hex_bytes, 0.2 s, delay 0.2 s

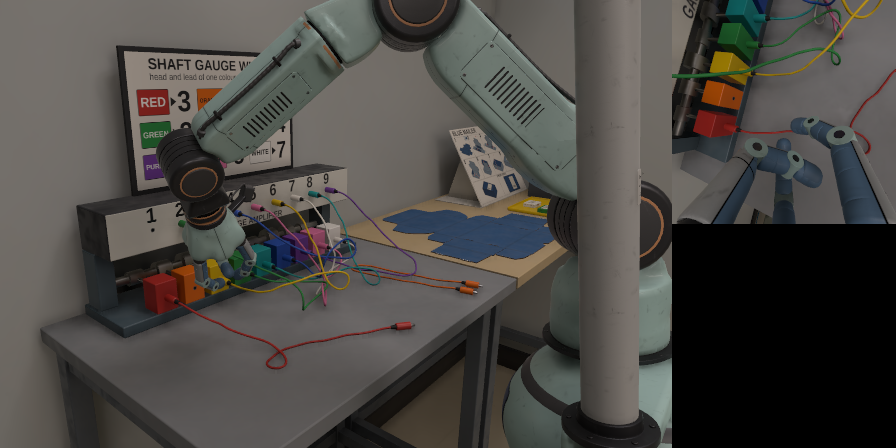R -184 318 817, 3 82 57, 50 48 -72, 26, tips 0 28 103, 15 9 146, -15 8 146. Base. Camera 1295, 0 27 96, 100 -1 0

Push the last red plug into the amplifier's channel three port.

9D986182A7A0871B29D1A800800800800800800800800800800800800
